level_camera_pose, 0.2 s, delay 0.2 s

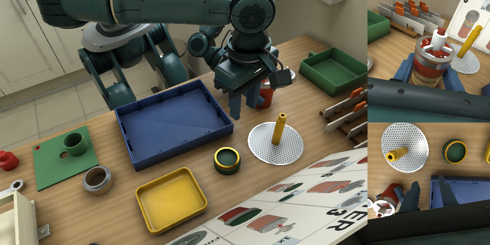R 83 392 376, 1 100 0, -79 1 -61, 36. L 158 458 483, 71 30 -63, -66 1 -75, 50. Camera 496, -7 75 66, 100 10 0
R521598344501600500421501439036 L540615371571530437434501425050

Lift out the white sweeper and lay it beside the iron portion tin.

R532587363501600500421501439032 L539615371571530437434501425038
